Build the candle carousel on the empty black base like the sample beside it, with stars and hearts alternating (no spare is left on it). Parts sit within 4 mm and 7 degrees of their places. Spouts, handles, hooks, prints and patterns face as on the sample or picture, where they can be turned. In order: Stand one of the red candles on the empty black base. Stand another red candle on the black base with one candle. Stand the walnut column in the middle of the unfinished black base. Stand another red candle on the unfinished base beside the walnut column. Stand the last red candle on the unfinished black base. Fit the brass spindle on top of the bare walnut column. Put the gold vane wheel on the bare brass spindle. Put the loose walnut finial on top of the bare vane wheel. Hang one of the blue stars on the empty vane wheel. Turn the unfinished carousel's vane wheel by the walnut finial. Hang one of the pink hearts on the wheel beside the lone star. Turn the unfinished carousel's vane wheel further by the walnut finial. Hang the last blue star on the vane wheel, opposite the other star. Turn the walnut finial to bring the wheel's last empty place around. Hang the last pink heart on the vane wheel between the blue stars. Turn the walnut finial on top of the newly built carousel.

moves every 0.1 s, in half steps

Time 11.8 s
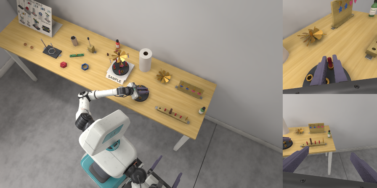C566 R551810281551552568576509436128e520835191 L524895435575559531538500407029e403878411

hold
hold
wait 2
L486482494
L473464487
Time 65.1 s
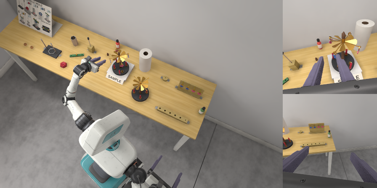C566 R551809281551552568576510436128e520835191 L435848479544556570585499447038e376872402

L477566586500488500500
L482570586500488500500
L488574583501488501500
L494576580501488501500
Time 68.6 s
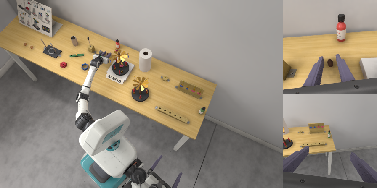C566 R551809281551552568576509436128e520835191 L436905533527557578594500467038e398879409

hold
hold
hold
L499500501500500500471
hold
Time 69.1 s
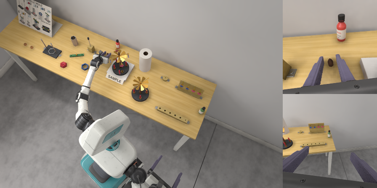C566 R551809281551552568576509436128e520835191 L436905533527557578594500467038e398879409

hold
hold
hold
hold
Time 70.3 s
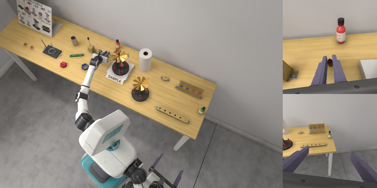C566 R553810286550552569577509437128e538835197 L436900532529557577594500465016e397879409

R546516569500498497500 L500426480500522500500
R559516576501496499500 L499414465500530500500e460470505
R566516575501496499460 L500412450499534499500e459470500
R569516575502496496460 L499414441499536499500e458470499
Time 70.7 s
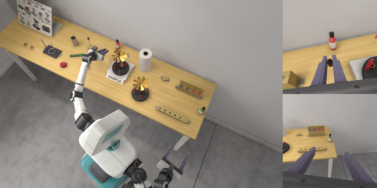C566 R567814302549552570578509439088e546831201 L436881524545557569584500445016e389873410

R570516574502496496460 L500416434500536500500e459472498
R570518574500496497460 L502420426500536500500e465472498
R569520572500496497480 L503424422499538501500e472472499
R568520574502498496500 L506426420497538500500
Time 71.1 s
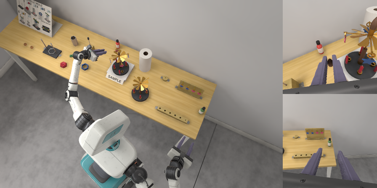C566 R582819319547552571581507441048e558828210 L436864507562557554565501424016e381867409

R565522577502498496500 L510428418499536499500
R562524579503496497500 L515432414500536500500
R559528582 L519436410500536500500
R550530585500498497500 L523438409499536499500
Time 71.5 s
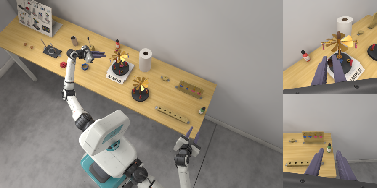C566 R595825337546551573582507444039e571832224 L440848488574557536543501410016e377861409

R545534587500496497500 L529444409497538500500e501476510
R537536589502496496500 L536448408497538500500
R528540590 L545450408499536499500
R519542592500498497500 L550458411500536500500e489466505
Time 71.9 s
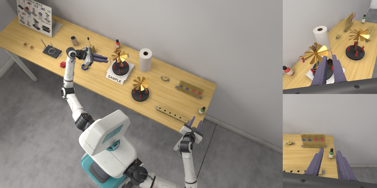C566 R602833357545550574584505446039e580838241 L448837468581557514517501401016e377856412

R511544592500496497500e519524575 L560466412500536500500e489462505
R502546592e514522572 L570472417499536499500e507472513
R495546590502498496500 L577480424497536497500e531486523
R487550590500496497500 L584490431499536499500
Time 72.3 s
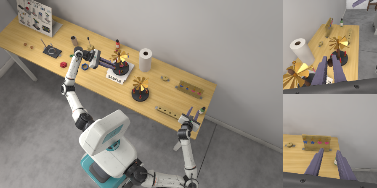C566 R602844378544549575585503448039e583844259 L464832450581558491489500401016e379849414

R479548589501496499500e501520571 L589498437499536499500
R474548586501496499500e498518565 L592506446500536497500
R472548584500496497500 L593516453499536499500
R470550584500496497500 L594522460499534499500e584506525
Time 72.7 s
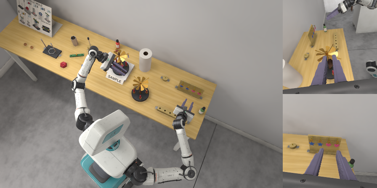C566 R596855397542549577587502451039e583849275 L484834438576557469462500408016e396851422

R465552583 L594528468500534500500e579496519
R465552583501496499500 L591534477501534499500e586496515
R468552583500496497500 L590540484501532499500e592498509
R474552583500496497500 L578544489500530500500e578492503
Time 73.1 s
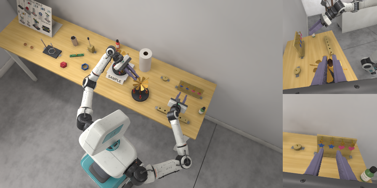C566 R588866416541548578588501453039e578854291 L505842433565557450439500421016e416850425

R481552582501496499500 L555540494500524500500e554486501
R491546575501496499500 L531528498501514499500
R501536559 L511514500
R508522537 L501504501500500500500
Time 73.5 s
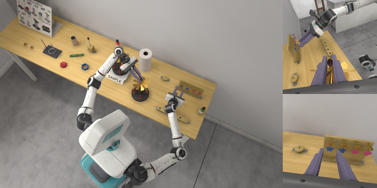C566 R587876431539548579589500455039e571857304 L511847432560557444432501427016e424848426

R505510514501500499500
hold
hold
hold
L501508501
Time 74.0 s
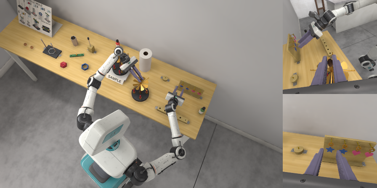C566 R587877432540547579589500455039e570858305 L511847432560557444432500427016e424848426

L501518501
L501524501
L500524500
L500524500501500501500
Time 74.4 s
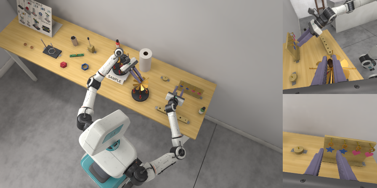C566 R587877432540547579589500455039e570858305 L511851432560557444432501427016e423851425

L499528501501500504500
R501502501 L501526501
hold
hold
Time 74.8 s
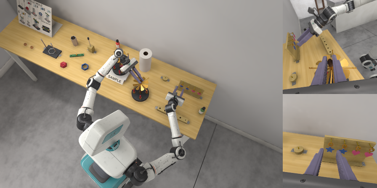C566 R587876431540547579589500455039e570858305 L511852432561557444432501427016e423851425

hold
L499526501503500506500
L499528501503500509500
L500528503
hold
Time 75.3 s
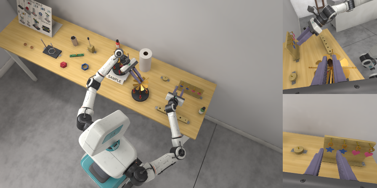C566 R587876431540547579589500455039e570858305 L511853432560558444432501427016e423851425

hold
R509508519496500501500 L500512500500500503500
R519516534493500504500 L500502500500500500500
R520522539493500504500 L500500500
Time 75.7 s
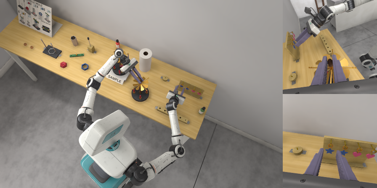C566 R589878435539550578589500455039e569856309 L511853433560557444432501427016e423851425

R518524536494500503500 L501500499
R515518527496500501500 L501500499499500501500
R509514519
R505508509
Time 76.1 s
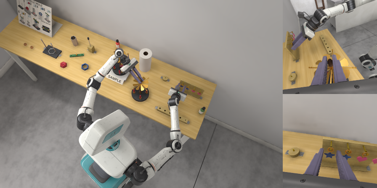C566 R593882442538553576589500455039e564854316 L511853433560557444432500427016e423851425

hold
R500500500
hold
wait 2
R500500500499500501485
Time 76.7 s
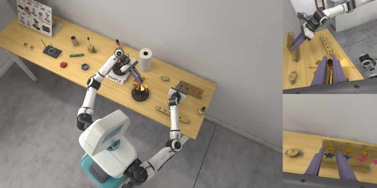C566 R593883442538553576589500455039e564854316 L511853432560557444432500427016e423851425

hold
hold
hold
hold
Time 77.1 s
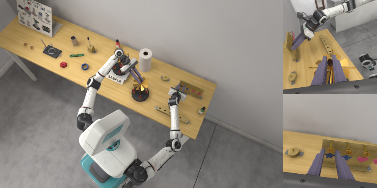C566 R593883442538553576589500455032e564854316 L511853432560557444432500427016e423851425

hold
R500498500
R500492500
R497490494
R492494483
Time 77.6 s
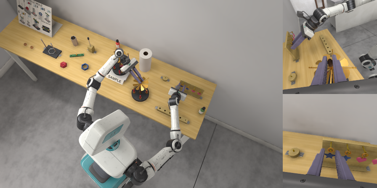C566 R592881441538553576589500455032e565854316 L511853432560557444432500427016e423851425

R484498471500494500500
R475500465500486500500
R461500459500478500500
R447494456500470500500
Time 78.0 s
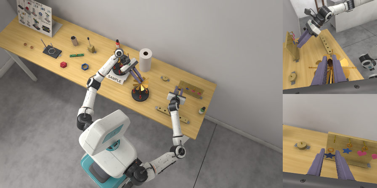C566 R585880433528553580594500467032e570856306 L511853432560557444432500427016e423851425

R437490457500466500500
R429490463500464503500e527492450
R426488468500464503500e522486460
R424484473500462500500
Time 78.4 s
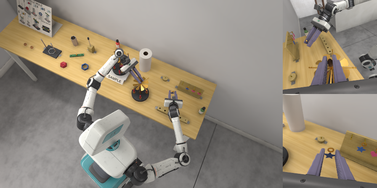C566 R570878424506553585600500493032e576856295 L511853432560557444432500427016e423851425

R423484477500462500500
R421484478500464500500
R420484480500464500500
R421484481500464500500
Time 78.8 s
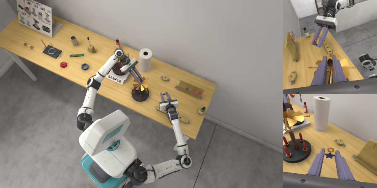C566 R552874420483553583598500521032e578854291 L511853432560557444432500427016e423851425

R421482484499464501500
R420482485500464503500
R420484488501464501500
R420486491500464500500
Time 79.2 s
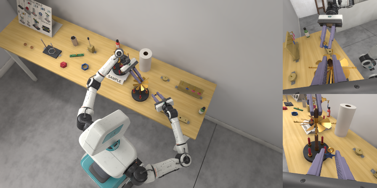C566 R534871416460552575588500547032e577853294 L511853432560557444432500427016e423851425

R426488498500468500500
R439488506500472500500
R457492507500480500500
hold
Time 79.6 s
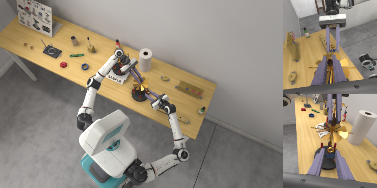C566 R522869417447553567579500562032e574853301 L511853432560557444432500427016e423851425

R499500501501498501500
hold
R500502500500500500500
hold
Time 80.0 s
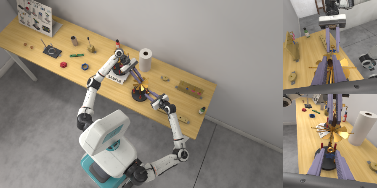C566 R523869417447552567578500562032e574854301 L511853432560557444432500427016e423851425

hold
R501502501
hold
hold
hold
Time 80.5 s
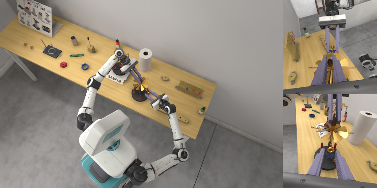C566 R523869417447552567578500562032e574854302 L511853432560557444432500427016e423851425

R494500506499502499500
R488500511
R488500514
R493500513500502500500
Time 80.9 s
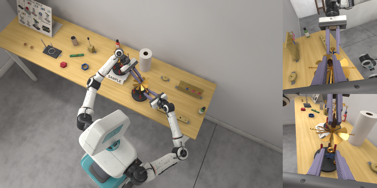C566 R521869420448553567579500561032e573853304 L511853432560557444432500427016e423851425

R491500511
R491500511
R496504507
R499508501
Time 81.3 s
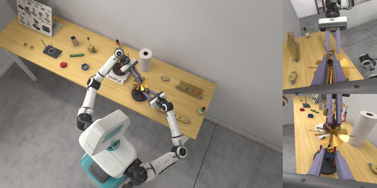C566 R519870422448553567579500561032e572853306 L511853432560557444432500427016e423851425

hold
R501502499
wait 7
R500500500500500500517
hold
hold
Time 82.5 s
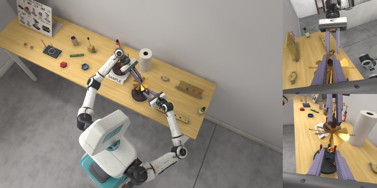C566 R519870421448553567579500561032e572853305 L511853432560557444432500427016e423851425

hold
hold
hold
hold
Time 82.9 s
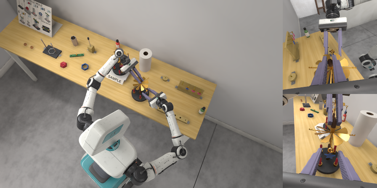C566 R519870421448553567579500561049e572853305 L511853432560557444432500427016e423851425

hold
hold
R516496479
R535492461500500500490
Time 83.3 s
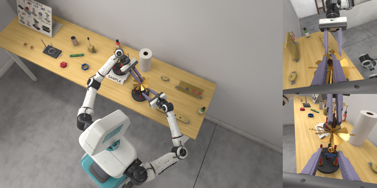C566 R521870420448553567579500561049e573853304 L511853433560557444432500427016e423851425

R555492462500510500500
R567494472500522500500 L500500500500498500500
R585498485500530500500 L500500500500490500500
R599504497499536501500 L500500500500480500500
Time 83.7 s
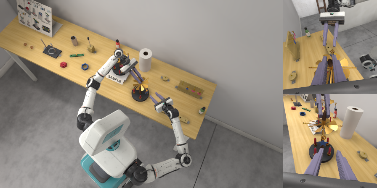C566 R536868413459553574587500548039e578852292 L511853432562557446434500425016e422852425

R603506504499538501500 L501500501500470500500
R604506508500538500500 L503500503500466500500
R606508510500538497500 L501500504500464500500
R606510510499538499500 L500500503499464499500
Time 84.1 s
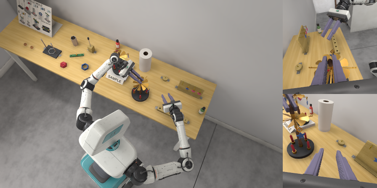C566 R559870415482553583598500521039e580851286 L512853433573557464456500410016e410856423

R604510511500538500500 L500500503500464500500
R606510512500538500500 L500500503500464500500
R604512514500538500500 L501500501500464500500
R603512515501538499500e497496517 L500500503500464500500
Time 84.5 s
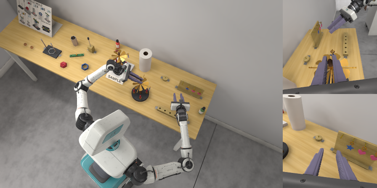C566 R583872417506553584600501492039e580851287 L512853433581557486483501402016e399857421

R603512518500538497500 L501500504499464499500
R601514519499538499500 L501500504499464499500
R591520523500536500500 L500500503499464501500
R580522526500532500500 L498500504499464501500
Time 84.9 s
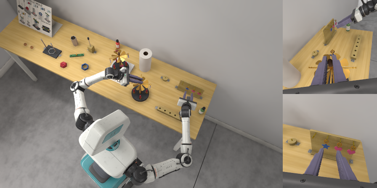C566 R605876422530553579594500465039e578851294 L512853434582557509511501401016e394855420

R554524534500522500500 L498500504500464500500
R530526538501510499500 L499500501500464500500
R516524534 L499500501499462499500
R512520527 L500500503499462499500
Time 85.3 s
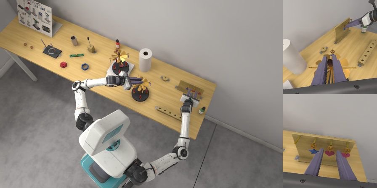C566 R614881429537553576590500455039e573851305 L511853435576557532539501408016e397855421

R507510516 L500500503499464501500
L498500504499464501500
L499500501499468499500
L497500500501476499500
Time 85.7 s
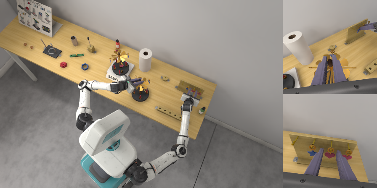C566 R615883431538553576590500456039e572851307 L511853435564557551562500422016e409856423

L499500501500486500500
hold
hold
hold
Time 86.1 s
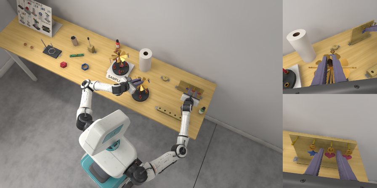C566 R615883431538553576590500456039e572851307 L511853436561557555567500426016e412856424

hold
hold
hold
hold
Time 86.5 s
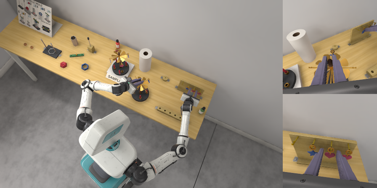C566 R615883431538553576590500456039e572851307 L511853436561557555567500426016e412856424

hold
hold
hold
hold
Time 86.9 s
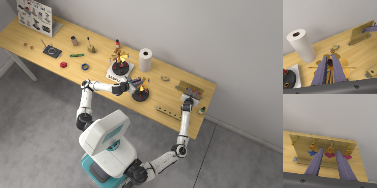C566 R615883431538553576590500456039e572851307 L511853436561557555567500426016e412856424

hold
hold
hold
R500500500500500500483 L500502500500500500516
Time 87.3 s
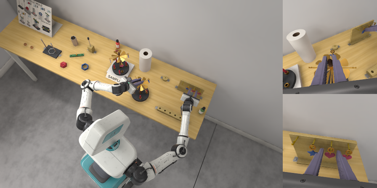C566 R615883431538553576590500456039e572851307 L511853436561557555567500426016e412856424

hold
hold
hold
hold
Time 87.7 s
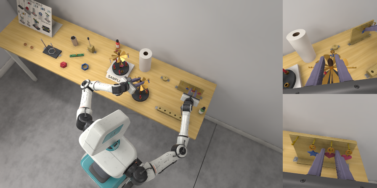C566 R615883431538553576590500456030e572851307 L511853436561557555567500425032e412856424

hold
hold
R500496500 L501498499500508500500
R500490500 L501498499500520500500
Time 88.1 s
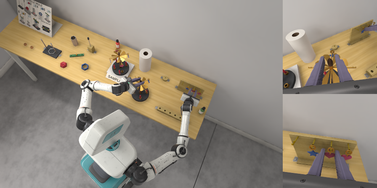C566 R615883431538553576590500456030e572851307 L511853435563557553565500424032e411856424

R495490491 L501502499500528500500
R488494478 L501500499500534500500
R478500471500496500500 L503500497500536500500
R468498470499490501500 L502500496500536500500
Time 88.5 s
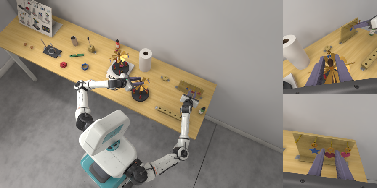C566 R612881427537553577590500457030e574852302 L512853435573557536544500410032e400855422

R443496469499480501500 L500500497500536500500
R417490471500470500500 L500500497500536500500
R402488475500466500500e518496452 L500498497500538500500
R394486479499464501500e515490461 L500500497500538500500
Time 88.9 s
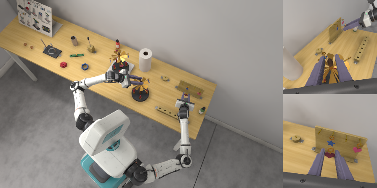C566 R596879421522553582597500475030e578853291 L512853434581557514517500401032e394854420

R392484482499464501500e511492473 L500500497501536499500
R391486485499464501500e506496480 L502500496501536499500
R391486487500464500500e504492490 L500500497500536500500
R390486489500464500500e503494494 L500500497500536500500
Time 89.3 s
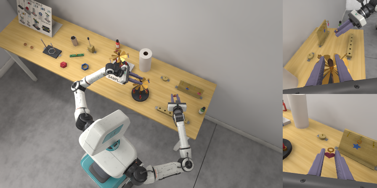C566 R572876417499553585600500501030e580851286 L512853434582557491489500401032e396855421

R390484489499464501500 L499500496500538500500
R390484489499464501500 L499502496500538500500
R390484492500464500500 L500502497501536501500
R391484493501466501500 L500502497501536501500
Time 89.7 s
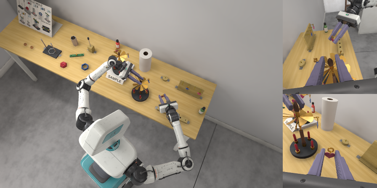C566 R547872414476554581596500528030e580851288 L512853433576557468461500408032e406856423

R394484496500466503500 L497500497500536500500
R398486500499466501500 L497500497500534500500
R416488508500472500500 L499500499501530501500
R439494514500480500500 L499500499501526501500
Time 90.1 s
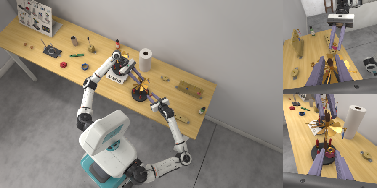C566 R525869415457554573586500551030e577851296 L511853433565557449438500421032e418852425

R466496510500488500500 L501500499500516500500
L500500500
R500500500
L500500500501498501477
